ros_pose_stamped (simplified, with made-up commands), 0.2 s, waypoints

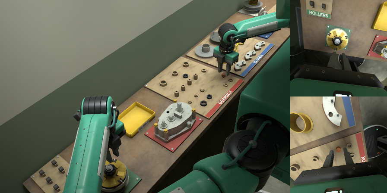R 448 -372 36, 0 1 -100, -99 17 0, 33. L 438 358 175, 0 0 -100, -1 -100 0, 19. Base. Camera -32 628 880, 54 -51 -67, -75 -66 -10
right_pose: {position: {x: 0.4484, y: -0.3717, z: 0.0356}, orientation: {x: -0.644, y: 0.765, z: 0.003, w: 0.000}}
right_gripper: {position: 0.0329}
left_pose: {position: {x: 0.4384, y: 0.3585, z: 0.1751}, orientation: {x: 1.000, y: -0.004, z: 0.002, w: 0.001}}
left_gripper: {position: 0.0186}
base: {forward: 0.0000, left: 0.0000, turn_left: 0.000}

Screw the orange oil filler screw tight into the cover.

right_pose: {position: {x: 0.4484, y: -0.3717, z: 0.0216}, orientation: {x: -0.636, y: 0.771, z: 0.003, w: 0.000}}
right_gripper: {position: 0.0069}
left_pose: {position: {x: 0.4380, y: 0.3590, z: 0.1750}, orientation: {x: 1.000, y: -0.010, z: 0.004, w: -0.001}}
base: {forward: -0.0008, left: -0.0002, turn_left: -0.001}
